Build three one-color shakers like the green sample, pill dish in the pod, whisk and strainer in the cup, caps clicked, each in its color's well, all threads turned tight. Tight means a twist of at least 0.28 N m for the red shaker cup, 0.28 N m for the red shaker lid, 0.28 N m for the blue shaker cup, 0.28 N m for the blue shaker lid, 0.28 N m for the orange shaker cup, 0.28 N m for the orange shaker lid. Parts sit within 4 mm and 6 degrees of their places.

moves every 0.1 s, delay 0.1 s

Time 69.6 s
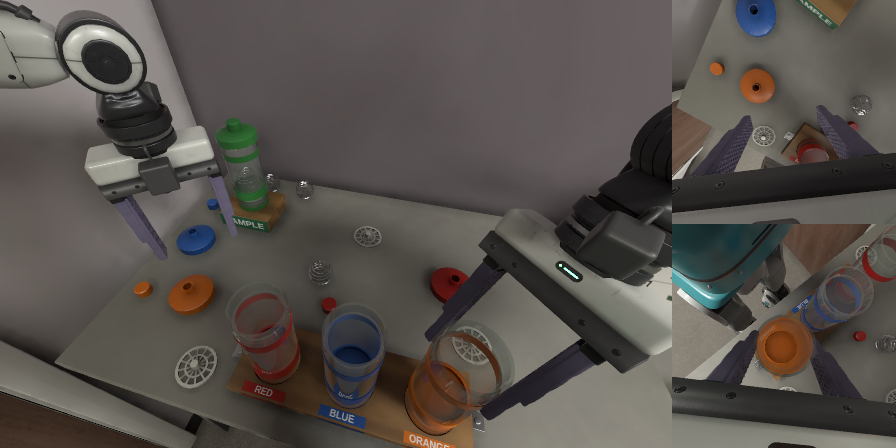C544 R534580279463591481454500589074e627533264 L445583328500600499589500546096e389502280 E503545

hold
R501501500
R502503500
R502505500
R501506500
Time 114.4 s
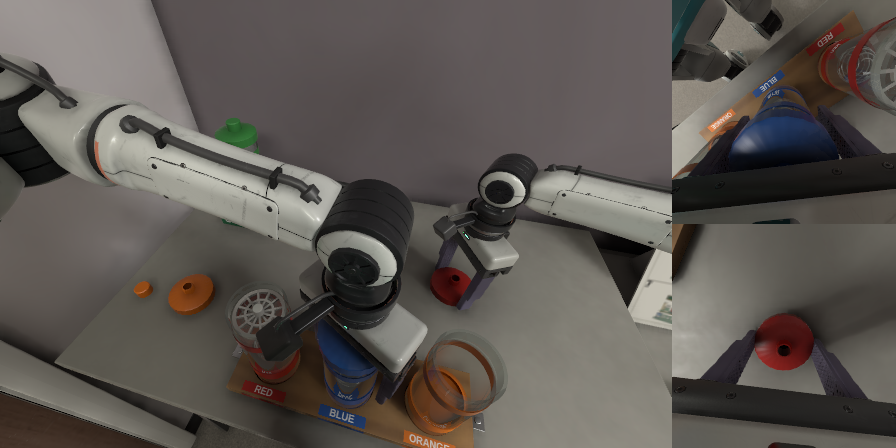C544 R559623333500600500478500598081e613544281 L506601288500600500421500561100e434522307 E503545

L500500500500446500500
L500500500500447500500e502494499
L500500500500447500500
L501500500500447500500
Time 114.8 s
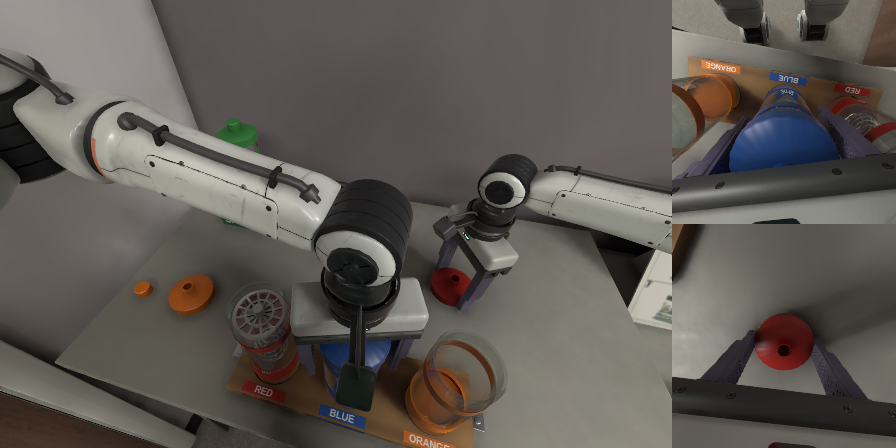C545 R559623333500600500478500598081e613544281 L506601288500600500401500484100e434521307 E503545

L500501499500447500500
L500500500500447500500e501494499
L500500500500447500500
L500500500500447500500
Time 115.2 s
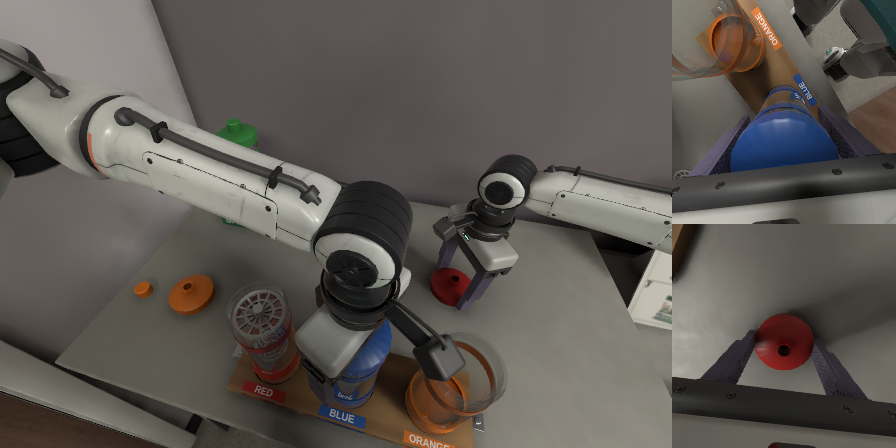C544 R559623333500600500478500598081e613544281 L506601288500600500443500418100e434519307 E503545

L500500500500447500500e502494499
L500500500499447500500
L500500500499447500500
L500500500500446500500e503492498
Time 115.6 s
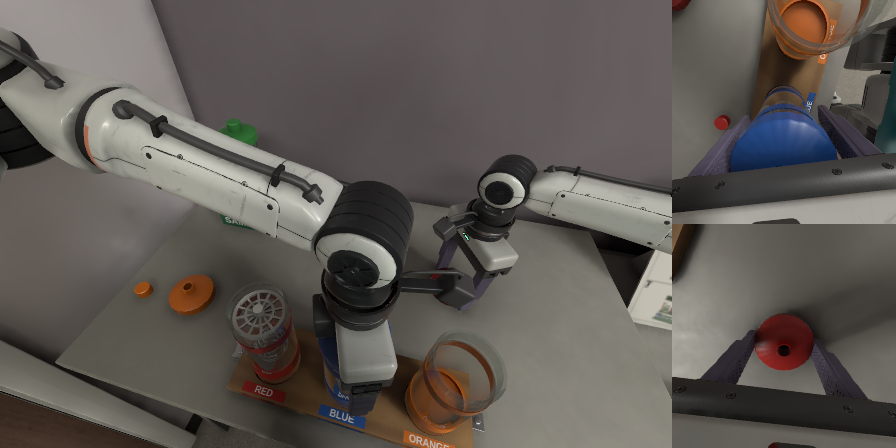C544 R559623333500600500478500598081e612544281 L506601288500600500520500402100e435517306 E503545

L500501500500448500500
L500504500500455500500
L500508501500464500470
L500511500500479500500
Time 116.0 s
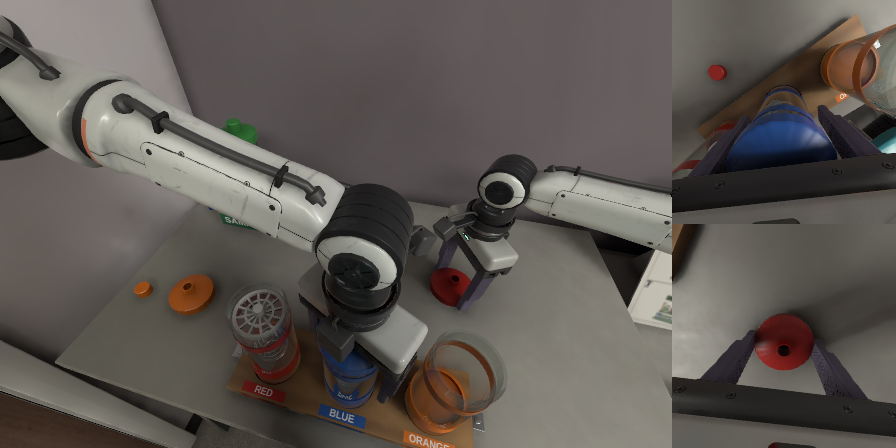C544 R559623333500600500478500598081e613544281 L506602288500600501580500440100e435514306 E503545

L499515499
L499516499
hold
hold
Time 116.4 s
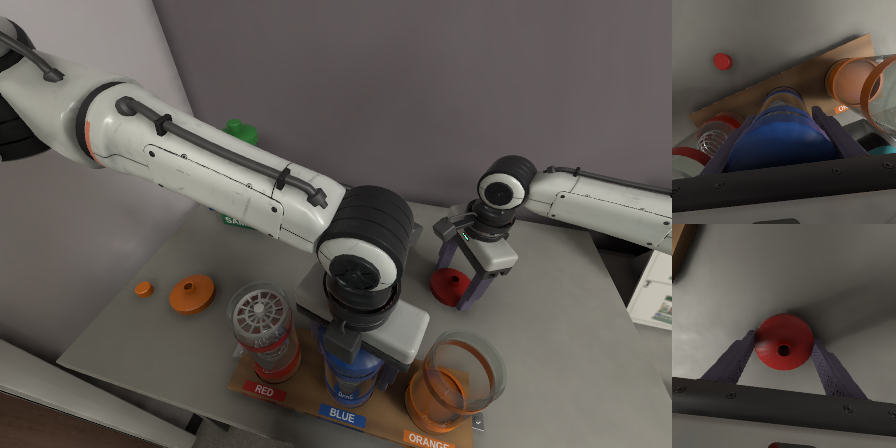C544 R559623333500600500478500598081e613544282 L506602289501600501587500450082e436515306 E503545

hold
hold
hold
L498517499499512501500e503508502
L498518499499525501500e503509502
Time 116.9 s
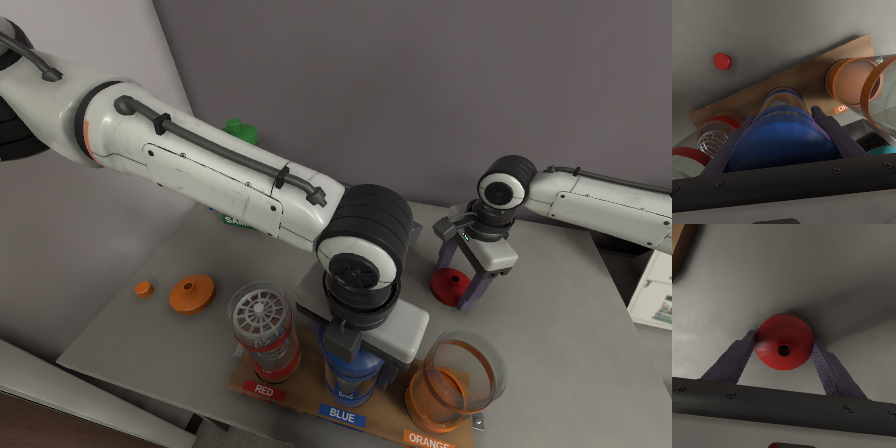C544 R559623333500600500478500598081e613544282 L506602289501600501586500449081e436515306 E503545

L498518499500538501500e504510502
L498518499500549501500e502513503
L498518499500554501500e502513503
L498518500500555501500e504511502
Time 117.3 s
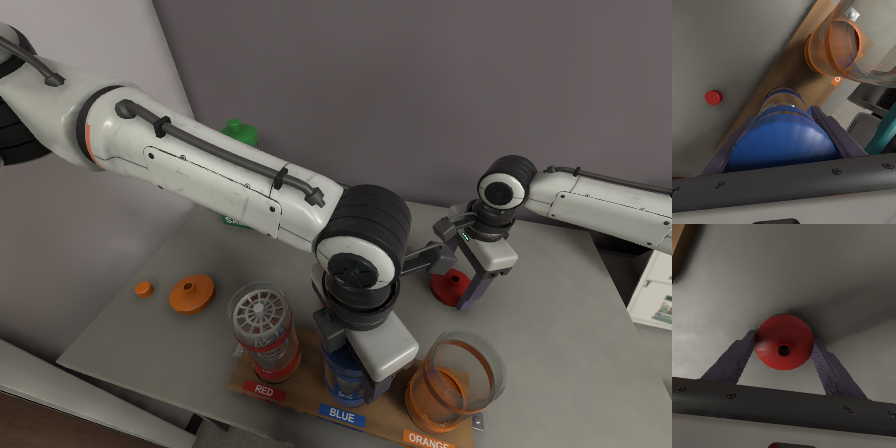C544 R559623333500600500478500598081e613545282 L506602288501600500541499409081e435516306 E503545

L498518501501555501500
L498518501501555501500
L498518502501554501500
L498518502501554501500e503509502
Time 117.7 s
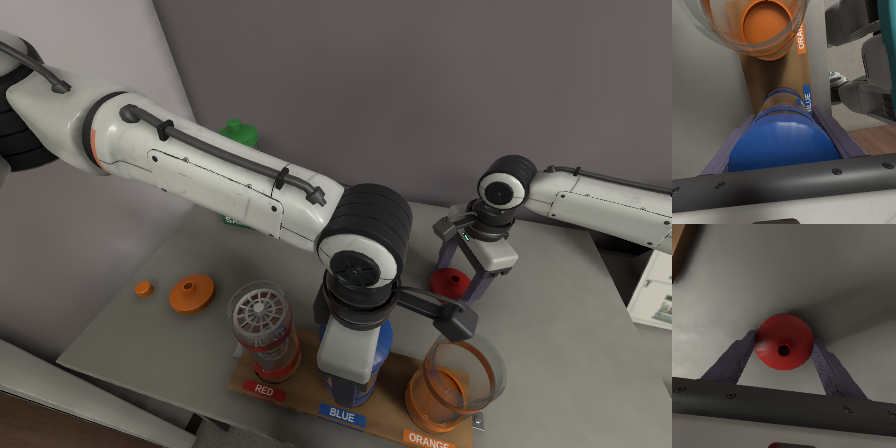C544 R559623333500600500478500598081e613544282 L506602288501600499462499407081e435517307 E503545

L498518502502555500500e504508501
L499518503502555500500e502509502
L499518503501555500500e502511502
L500518503501555499500e500512502
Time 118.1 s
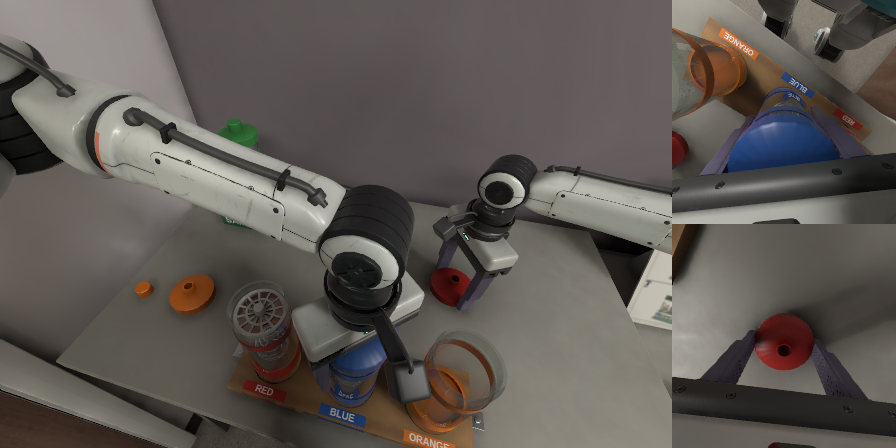C544 R559623333500600500478500598081e613544282 L506603288499600499407499463081e435518307 E503545

L500518502501555499500e499511502
L500518502501555499500e499512502
L500518501500556499500e499512502
L499518500500556500500e500512502
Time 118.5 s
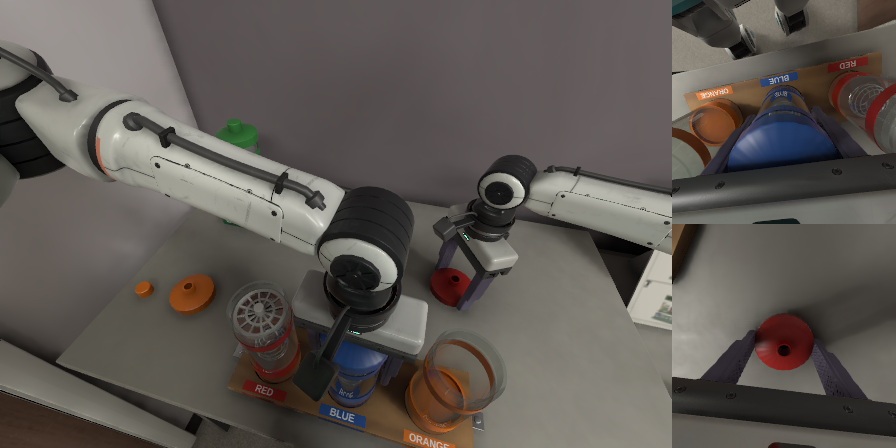C544 R559623333500600500478500598081e613544282 L506603288500600500408500540081e435519307 E503545

L499518500500556500500e502510501
L499518500499555500500
L499518499499549500500
L499518499500540500500
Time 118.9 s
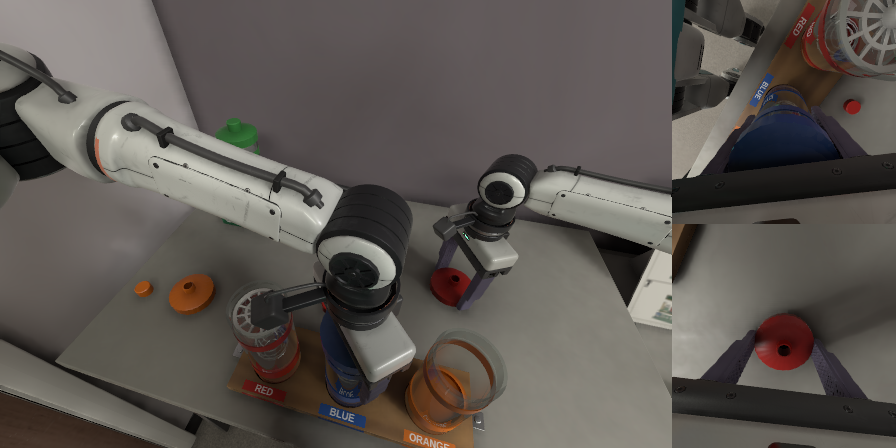C544 R559623333500600500478500598081e613544282 L506602289500600500463500593081e434520307 E503545

L499518499500524501500
hold
L499518499499505501500
hold
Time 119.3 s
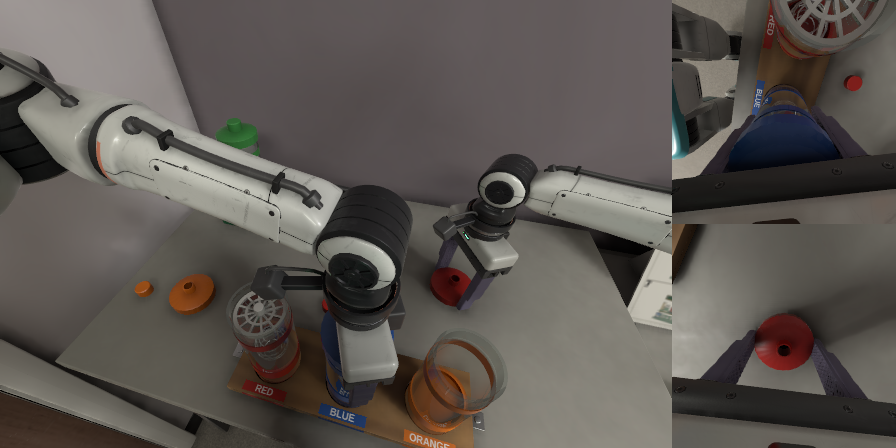C544 R559623333500600500478500598081e613544282 L506602289501600500488500599081e434521307 E503545

hold
L499517499500503501519
L499516499
L499512499
L499507499
L499501499
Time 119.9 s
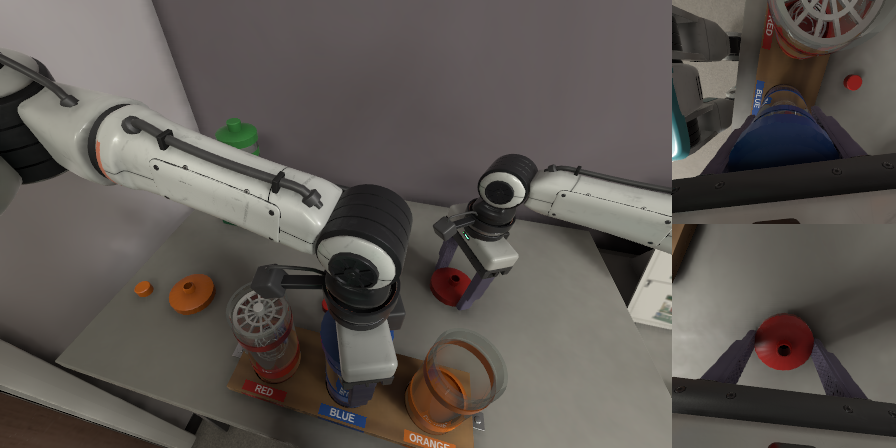C544 R559623333500600500478500598081e613544282 L506602289501600500489500599081e434521307 E503545

L499495499
L500487499500502500500e500488498
L500478499e499484497
L500463500
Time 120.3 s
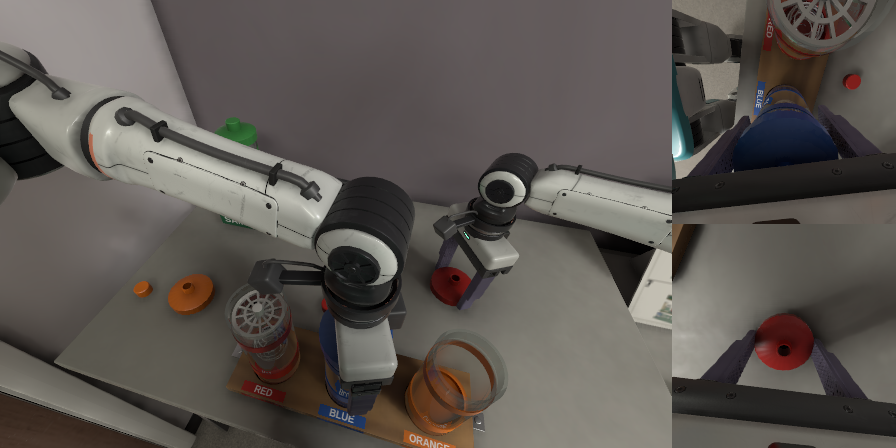C545 R559623333500600500478500598081e613544281 L505599288500600500491500600100e434519306 E503545

L500449501
L500443500
R500499500 L499443500500500500460e496472490
R500492500500498500500 L493453506500497500460e489478491
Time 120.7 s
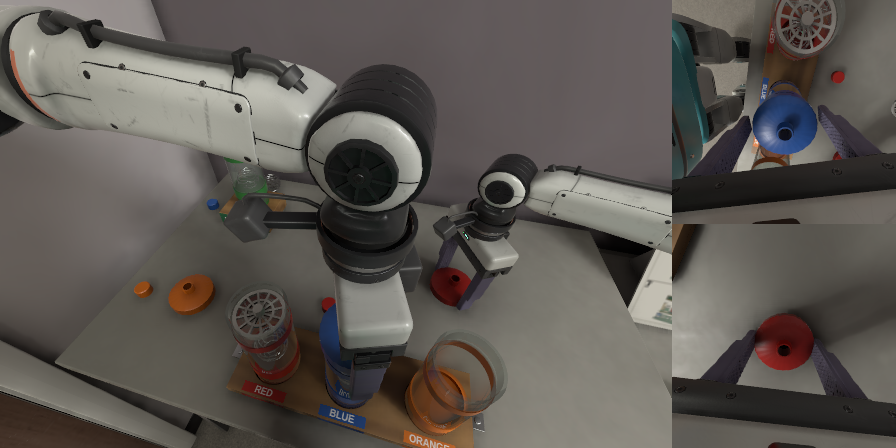C545 R559623333500600500478500598081e613544281 L506579288500600500491500600100e432509304 E503545

R499482500500494500500 L483466512500494499460e478487492
R492469500500485500500 L468482523500489497462e460499491
R483458499500475500500 L456494533500486496500e447509488
R468457498500467499500 L450503538501484496500e443515485
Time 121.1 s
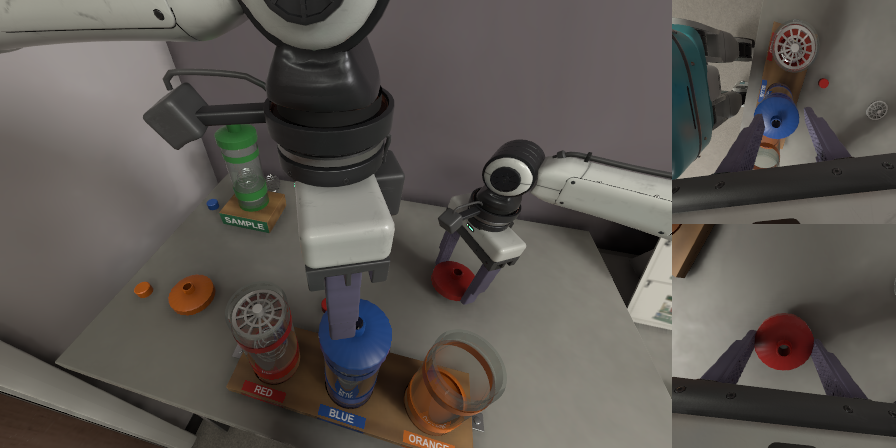C544 R558615333500600500467500594081e612541282 L498564293503600501482500598060e421503300 E503545

R455462498500463500500 L450508538502482496500e446517481
R448469498500459500500 L451511538502480496500e451518478
R445472497500456500500 L452511539502480496500e456518476
R445473495500455500500 L453511542503479496500e464517477
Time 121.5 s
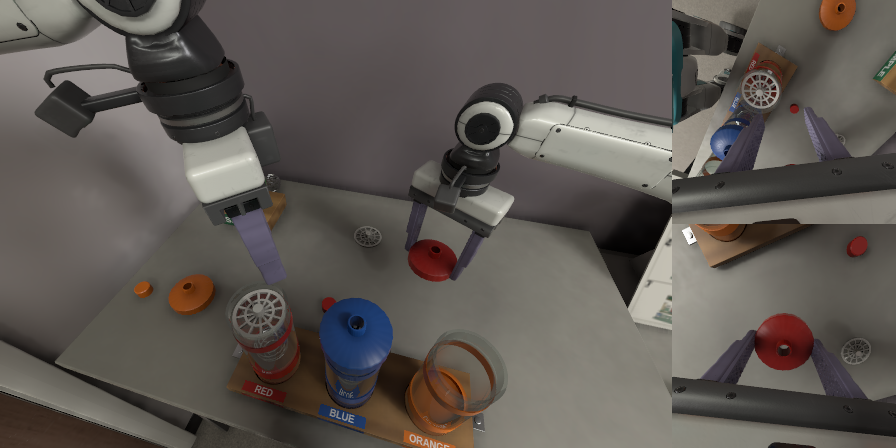C544 R540598332500600500422500563081e603534290 L476566310510599504456500590060e397511291 E503545

R445473491500453500500 L455511544504478496500e469517478
R446473486500452501500 L457511546505478496500e477513481
R448473481500452501500 L459512548505478496500
R451473476500453500500 L461512551506478496500
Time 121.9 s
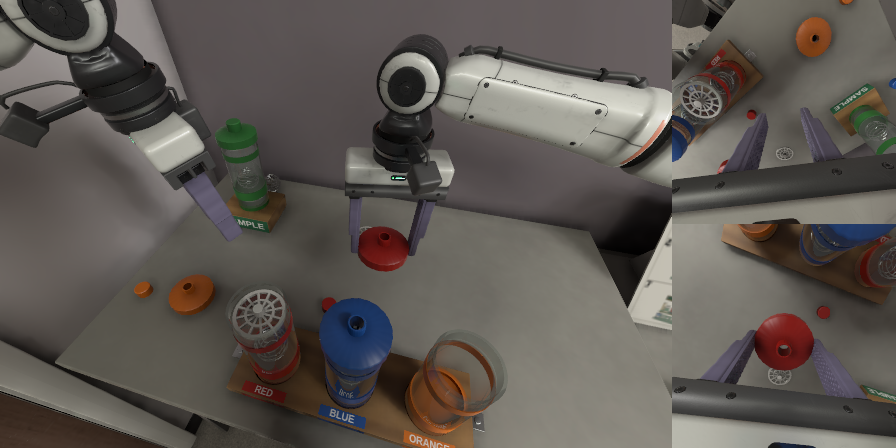C544 R514585327500600500401500488081e581526300 L454571331514598514427501568050e382519280 E503545

R453474472500454500500 L463511553506478497500
R455474467500455501500 L465511555506478498500
R458475464500457501500e464485501 L468511556506478498500e505503507
R459478461500460500500 L471511557507478498500e510502512
